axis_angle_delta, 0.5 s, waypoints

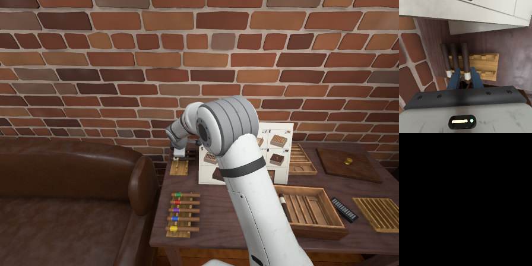R 547 430 81, 33 9 -94, -91 -25 -34, 25. Base. Camera 5 175 707, 74 22 -64, 29 -96 0

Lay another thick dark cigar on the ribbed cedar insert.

position: 1.2 0.8 -4.7
